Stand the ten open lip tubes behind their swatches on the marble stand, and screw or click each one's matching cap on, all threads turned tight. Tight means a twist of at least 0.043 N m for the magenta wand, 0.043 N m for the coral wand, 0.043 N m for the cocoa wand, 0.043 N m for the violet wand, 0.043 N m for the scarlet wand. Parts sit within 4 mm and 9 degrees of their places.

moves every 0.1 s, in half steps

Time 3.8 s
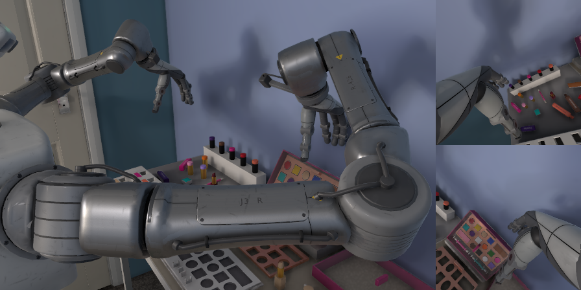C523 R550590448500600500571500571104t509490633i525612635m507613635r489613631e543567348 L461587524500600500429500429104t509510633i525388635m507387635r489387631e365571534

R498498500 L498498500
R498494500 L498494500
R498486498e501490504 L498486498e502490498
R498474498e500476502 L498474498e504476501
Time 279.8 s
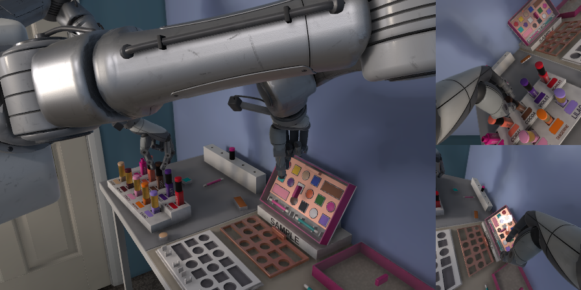C523 R529592428500600500537500593014t515530634i516572636m507547580r489543571e536508326 L449626503499600500405499470011t516463634i526438636m507435635r489453560e379509531

L500498502498600498500t501484495
L503498505496580497500t501484495
L503496505498556500500t501484495
L502496502498530500500t501484495
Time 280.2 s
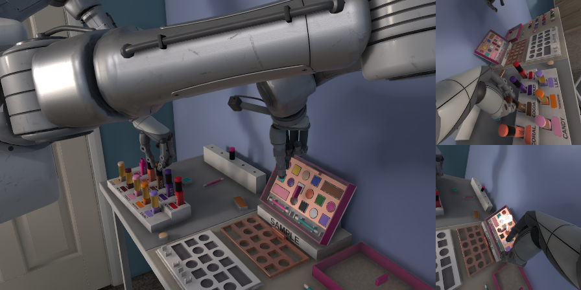C523 R529592428500600500537500593014t515530634i516572636m507547580r489543571e536508326 L449626504500600500408500540011t516463634i526438636m507435635r489453560e389499526

Lt501484495
L496498501500500500500t501484495
Lt501484495
Lt501484495
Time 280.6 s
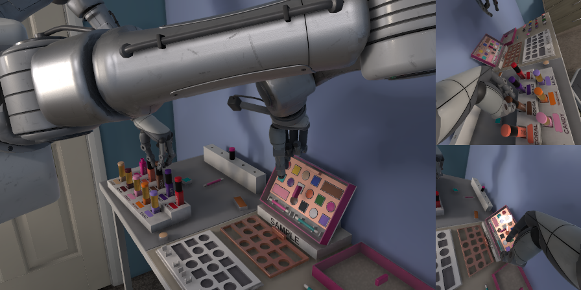C523 R528592428500600500537500593014t515530634i517572636m507547580r489543571e536508326 L449625504500600500410500544010t516463634i526438636m507435635r489453560e391498525

L500500500t501488496i499506497m499506497
L500500500500498500500t500496499i500502499m500502499
Lt500501500i500499500m500499500
L496498499500498500500
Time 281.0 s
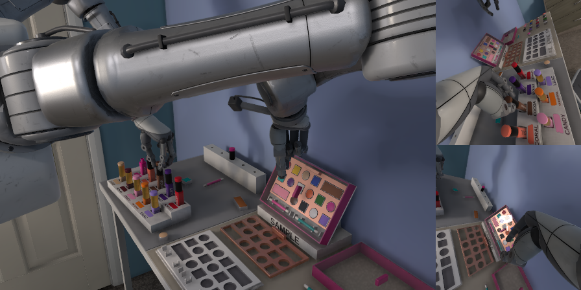C523 R529592428500600500537500593014t515530634i516572636m507547580r489543571e536508326 L450626504500600500410500543012t516464634i526438635m507434635r489453560e391498525

Lt500501500i499499500m500499500
Lt500501500m500499500
Lt500503500i500497500m500497500
Lt499506500i500492500m500494500r500501503
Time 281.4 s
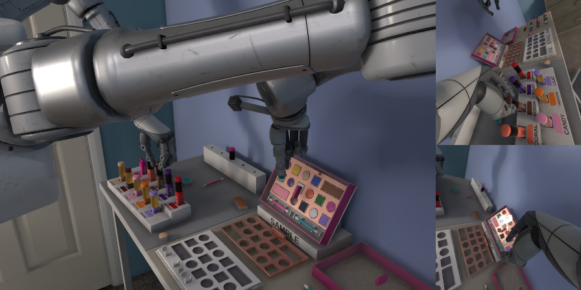C523 R529592428500600500537500593014t515530634i517572636m507547580r489543571e536508326 L449625504500600500410500543015t516466634i526436636m507433635r489453560e391498525

L498498498500496500500t499505500m500495500r500501506
L498498498500478500500t500502500m500498500
L498500498500454498500r500501506
L498500498500428498500m500501500r500502505e398580540
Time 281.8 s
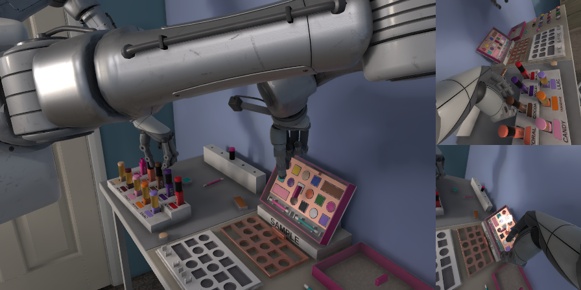C523 R529592428500600500537500593014t515530634i517572636m507547580r489543571e536508326 L450625504500600500405500532026t515470634i526429636m507428635r489454566e385501528

L496500499500410500500r500502504
L491498502500402500500e421614527
L495496503500398498500r500500501e481592512
L502496500500394498500r500500501
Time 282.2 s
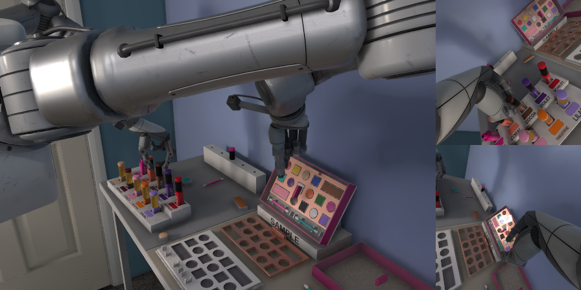C523 R528592428500600500537500593014t515530634i516572636m507547580r489543571e536508326 L449625504499600499410499457025t515470634i526428636m507429635r489456571e369523534

L505498497502392498500
L503500496502390498500
L500500498502388500500e591562484
L500500498502388500500
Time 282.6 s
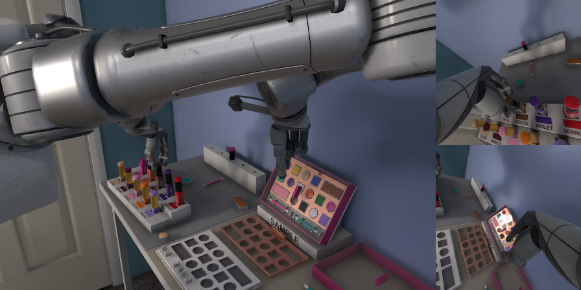C523 R529592428500600500537500593014t515530634i516572636m507547580r489543571e536508326 L450625504501600498461499408025t515470634i526428636m507429635r489456571e383537532

L500498498502388502500e587544473
L500500498502388502500e594500470
L500500498502388502500e596460469
L502498500502388502500e575460472
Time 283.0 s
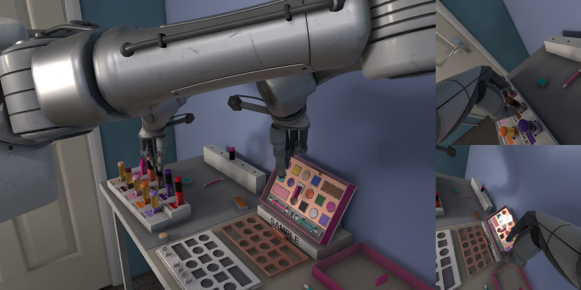C523 R529592428500600500537500593014t515530634i516572636m507547580r489543571e536508326 L449626504501600499542499409025t515470634i526428636m507429635r489456571e402538527

L502496500502388500500e547476481
L500496502500388500500
L499498504498386500500
L497500504498386500500
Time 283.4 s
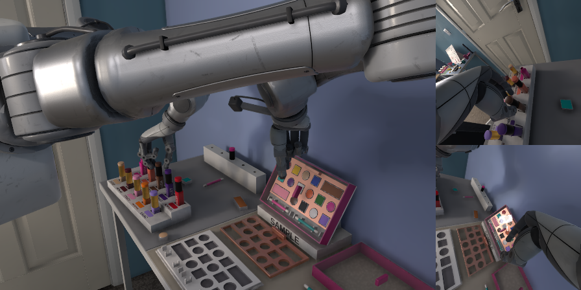C523 R529592428500600500537500593014t515530634i516572636m507547580r489543571e536508326 L450625503500600500596500472025t515470634i526428636m507429635r489456571e406539525

L498500502500388500500
L498500502500388500500
L498500502500392498500e443526517
L496500501500410498500
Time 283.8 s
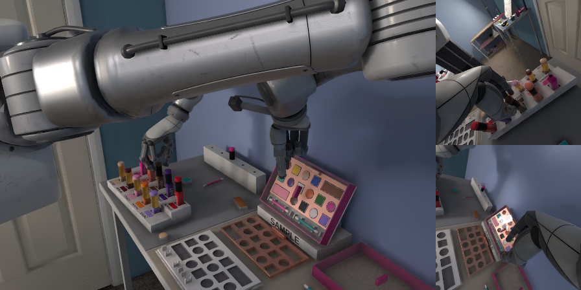C523 R529592428500600500537500593014t515530634i516572636m507547580r489543571e536508325 L450625504499600500585500552025t515470634i526428636m507429635r489456571e396546528

L498500502498434498500
L498500502498466498500
L498500502500488500500
L500498500500498500500
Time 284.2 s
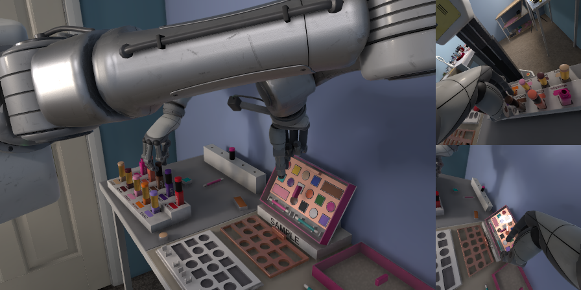C523 R528592428500600500537500593014t515530634i516572636m507547580r489543571e536508325 L450625504500600500557500582025t515470634i526428636m507429635r489456571e389548530

hold
Lt500499500i500503500m500502500
L496498499500498498500t501495500i500506500m500505500
Li500506500m500505500
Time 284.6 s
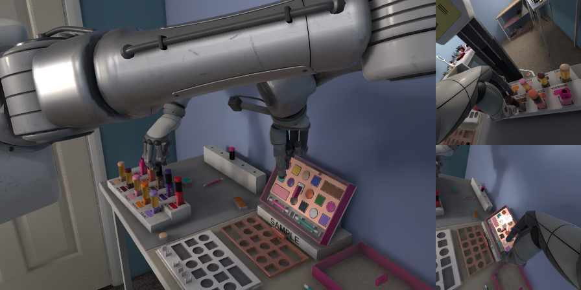C523 R529592428500600500537500593014t515530634i517572636m507547580r489543571e536508326 L450625504500600500557500582022t515469634i526431636m507430635r489456571e389548530

L496500499500500500500t501496500i500506500m500505500
L498500498500502500500t501496500i500506500m500505500
Li500506500m500505500
L498498500500504500500t500499499i500502499m500501499
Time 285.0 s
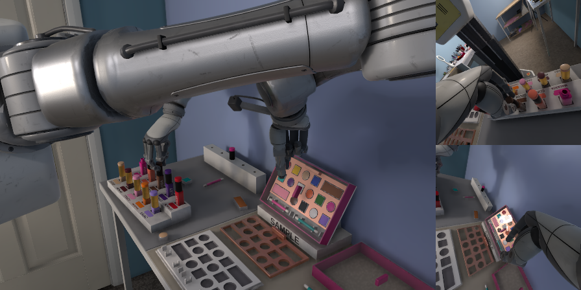C523 R529592428500600500537500593014t515530634i517572636m507547580r489543571e536508326 L450625504500600500557500582013t516465635i526437636m507435636r489456571e389548530

L498498500500524500500t501492498i499504498m500503498r500500499
L498500500500548500500t501485495i498506497m499505497r500500497
L500500500502576500500t502482494i498508497m499507497
L498498498502600500500t501483495r500500497
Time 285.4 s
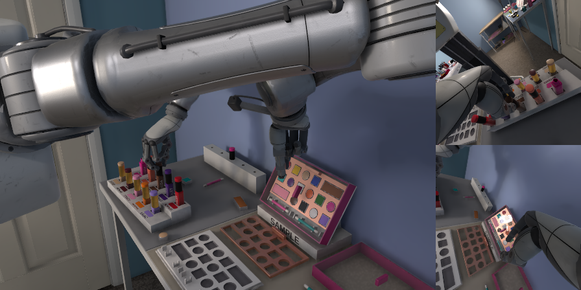C523 R528592428500600500537500593014t515530634i516572636m507547580r489543571e536508326 L450626504501600500582500557011t516463634i526437636m506436635r489456569e396546528

L499498496502610500500t501484495i498510497m500508497r500500497
L498498498502612500500t501485495r500500497
L498498500502612500500t501485495r500500497
L498498500502612500500t501484495r500499497
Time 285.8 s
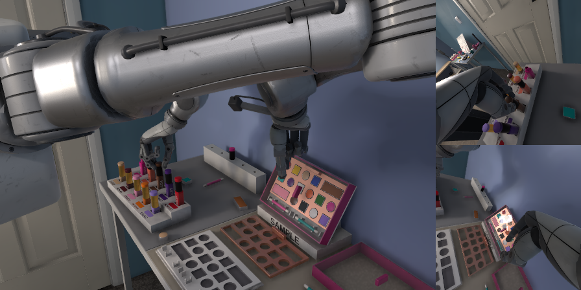C523 R529592428500600500537500593014t515530634i516572636m507547580r489543571e536508326 L450626504501600500598499478011t516463634i526437636m507436635r489456565e405539525

L498498500502612500500t501484495r500499497e522452492
L498498500502612500500t501484495r500499497
L496498497502612500500t501484495r500499497
L496498499500612500500t501484495
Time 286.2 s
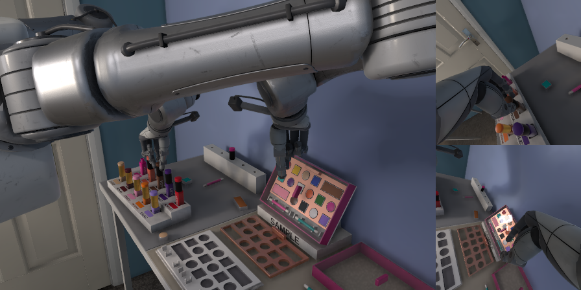C523 R529592428500600500537500593014t515530634i517572636m507547580r489543571e536508326 L450626504501600500548500412011t516464634i526437636m507436635r489455562e407529525

L496498499500610500500t501484495r500499499
L496498499502610500500t501484495r500499499
L496498499500610500500t501484495e448450514
L496498499500610498500t501484495
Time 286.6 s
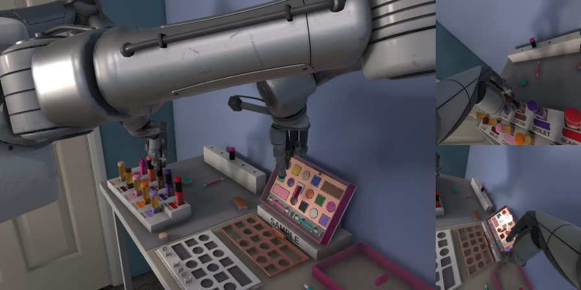C523 R529592428500600500537500593014t515530634i516572636m507547580r489543571e536508326 L450626503500600500466500406011t516464634i526438636m507436635r489454560e399518527

L496498501500610498500t500484495e432448513
L496498501500608500500t500484495e426456513
L496498501498606500500t500484495m500507497e407484518
L495498503498606500500t500484495e420490512
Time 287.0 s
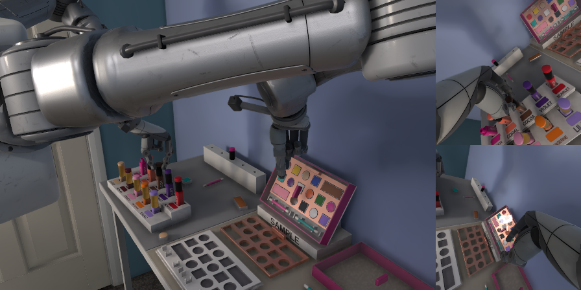C523 R529592428500600500537500593014t515530634i516572636m507547580r489543571e536508326 L450626503499600501408499462010t516463634i526438636m507437635r489454560e382510531

L495500503498606498500t500484495e480470496
L500498502496604497500t500485495
L502498500498604498500t500485495i498512496e611436457
L502496498500602500500t500485495i498513495m500504498e618458453
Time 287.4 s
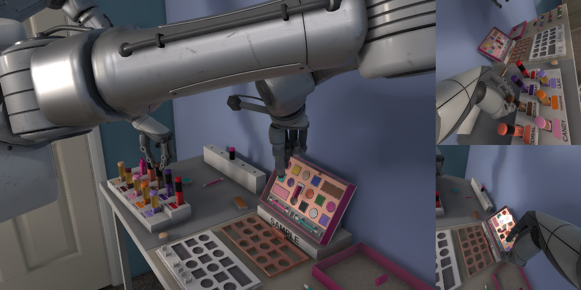C523 R528592428500600499537500593014t515530634i516572636m507547580r489543571e536508326 L449626504501600500405501530010t516463634i526435637m506439634r489454560e389499526

L499496496500584502500t500485495i498515495m500501500
L496496497500562502500t499486495i497513495m500498500
L496496497500534502500t500485495i497514495m500499501
Lt500485495m501498501
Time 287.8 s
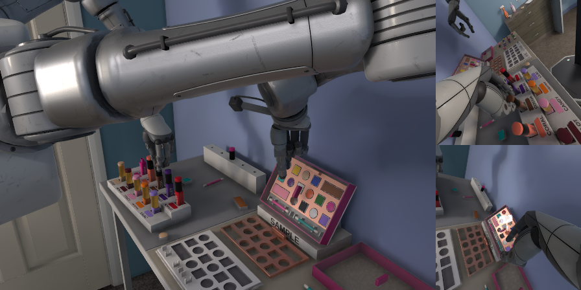C523 R529592428500600500537500593014t515530634i516572636m507547580r489543571e536508325 L450626504501600500436501577008t516462634i526434637m506442633r489454560e402497521

L496498497t499486495i497516494
Lt499486495
L497498495500502500500t499486495
L497498495500520500500t499486495m500497501e531504486
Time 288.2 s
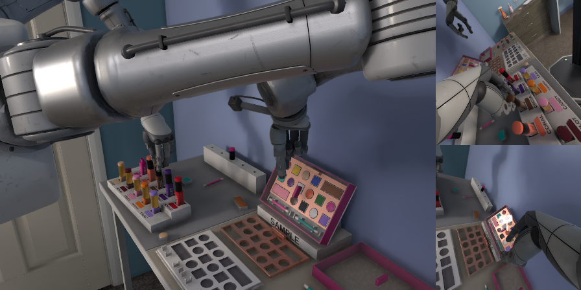C523 R529592428500600500537500593014t515530634i517572636m507547580r489543571e536508325 L450626504500600500438500579008t517462634i525434637m507442633r489454560e403497520

L499498496498540500500t499486495
L501498496498548500500t499486495i499515495e551510478
L498498498500546502500t499486495i498517494
L498498498502528500500t498486495m500499500
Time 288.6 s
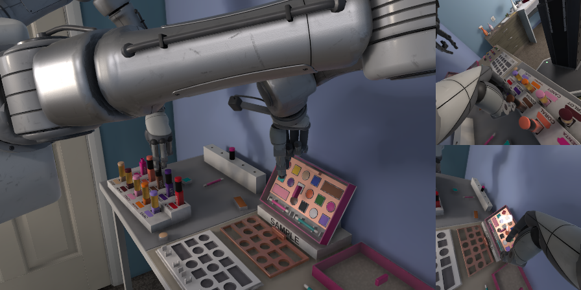C523 R529592428500600500537500593014t515530634i517572636m507547580r489543571e536508326 L450626504501600499467501594009t517462633i526434636m506440634r489454560e412497516

L498498498500510500500t498485495i497517494m500501500
Lt498485495
Lt498485495m501500501
L496500499500496500500t499489497i497513496
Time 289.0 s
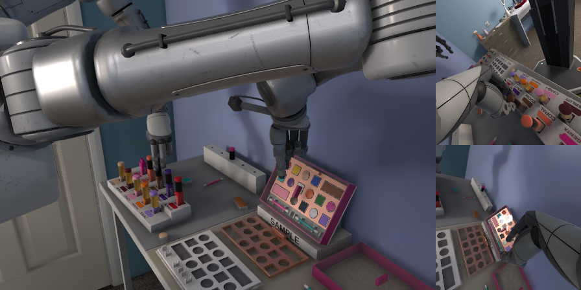C523 R529592428500600500537500593014t515530634i517572636m507547580r489543571e536508326 L450626504500600499471501596009t516462634i527435636m506441634r489454560e413498515

L496500499500472500500t500496499i499504499m500499500
L496500499500452500500t500500499i500499500
L496498499500464500500t500500499
Li500499500m500499500
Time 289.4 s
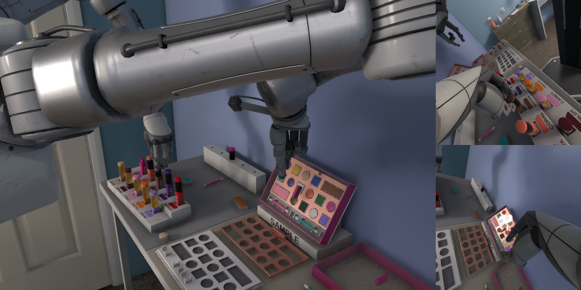C523 R528592428500600500537500593014t515530634i517572636m507547580r489543571e536508326 L449626504500600500450500586012t516464633i527433637m506440634r489454560e409496517

L500500500t500501500i499499500m500498500
L500500500t500503501i499497500m500496500
Lt499508501i499492499m500489501r500501503
Lt498510501i499491499m500487501r500501506
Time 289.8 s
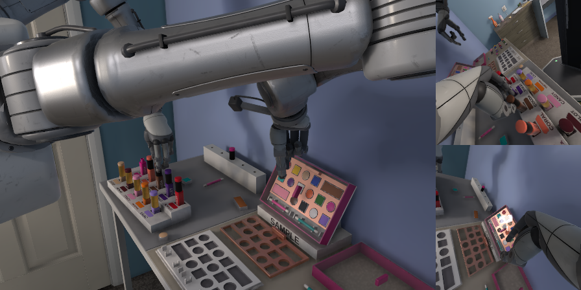C523 R529592428500600500537500593014t515530634i516572636m507547580r489543571e536508326 L450626504500600500449500586016t516466634i526431637m506437634r489454560e409497518

Lt499507500i500494499r500501507
L498496500i500498500r500501506
L498484500i500501500r500501505
L500470500500496500500r500501504
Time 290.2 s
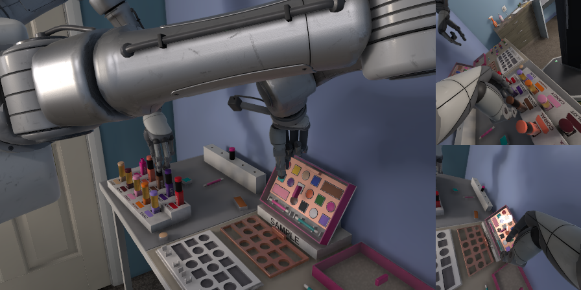C523 R529592428500600500537500593014t515530634i516572636m507547580r489543571e536508326 L450625504500600500449500586033t515474634i526424636m506425635r489456569e408495517

L513460509500482500500
L529458520500462500500
L552470535500436500500
L568484546500416500500
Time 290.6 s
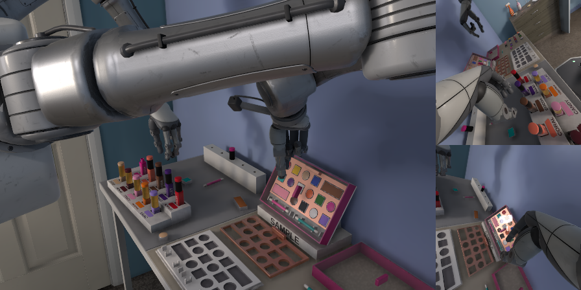C523 R529592428500600500537500593014t515530634i517572636m507547580r489543571e536508326 L455617507500600500432500574033t515474634i526425636m506425635r489456571e406490516

L577490552500408498500
L579494553500406498500
L579496553500404498500
L578500550502404498500
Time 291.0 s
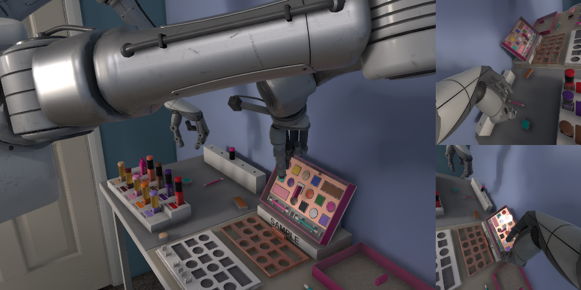C523 R529592428500600500537500593014t515530634i517572636m507547580r489543571e536508326 L474616520500600499400500504033t515474634i526425636m506425635r489456571e408491515

L578502548502406498500e529538500
L578504550502408498500e517564516
L574506550500410498500e511584525
L568510548500414498500e535586507
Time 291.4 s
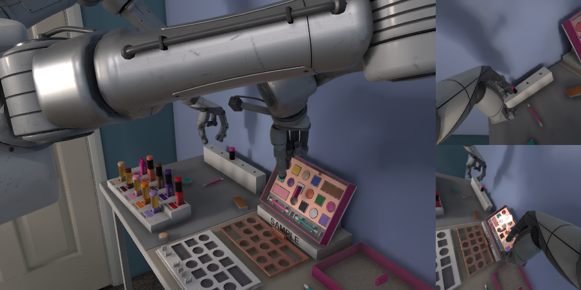C523 R529592427500600500537500593014t515530634i516572636m507547580r489543571e536508325 L489617529500600500416499446033t515474634i526425636m506425635r489456571e412502517

L564516546502416498500
L562520537502424498500
L544522523502448498500
L522524511502472498500
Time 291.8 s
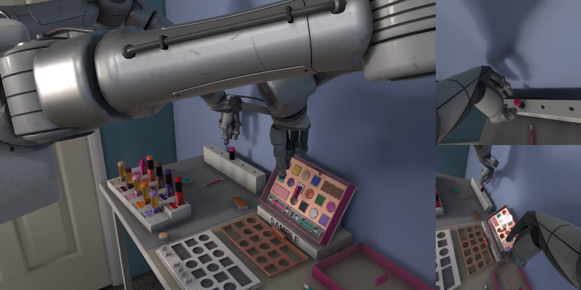C523 R529592428500600500537500593014t515530634i517572636m507547580r489543571e536508326 L503620538500600499460499409033t515474634i526425636m506425635r489456571e425516512

L505518507502488498500
L497508504
hold
L498500500
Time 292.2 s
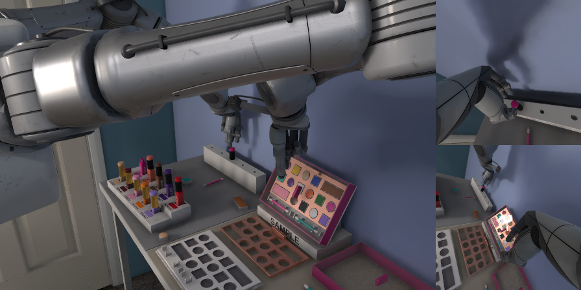C523 R528592428500600500537500593014t515530634i517572636m507547580r489543571e536508326 L505624540501600500468500405033t515474634i526425636m506425635r489456571e427519511

hold
hold
L496512499t500499500i500503499m500501500
L496526497t501496500i500506499m500504500
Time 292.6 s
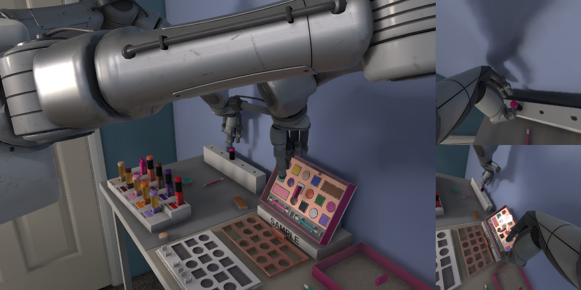C523 R529592428500600500537500593014t515530634i516572636m507547580r489543571e536508325 L505624540501600500467500405033t515474634i526425636m506425635r489456571e428520510

L496530497i500505500
L496524499t501496500i500504500m500504500
L496512499t500497500i500504500m500504500
L498502500t500497500i500505500m500504500
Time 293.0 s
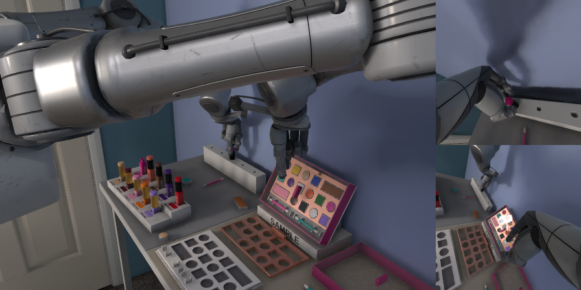C523 R529592428500600500537500593014t515530634i517572636m507547580r489543571e536508326 L505630539500600500467500405023t515469634i526431635m506430635r489456571e429524510

Lt500497500m500504500
Lt500497500i500504500m500504500
Lt500497500i500505500m500504500
L496496499t501497500i500505500m500505500
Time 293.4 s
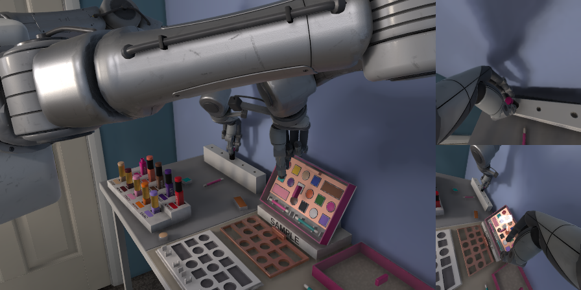C523 R529592428500600500537500593014t515530634i516572636m507547580r489543571e536508325 L505630539501600500467500405015t516466634i526437635m506435635r489456571e429524510

L496482499t500501500i500505500m501500500
L496464499t500499500i500502500m501500500
L496432499t501493498i499502499m500503498
L490408498500494500500t502485496i499504498m499506497r500500497
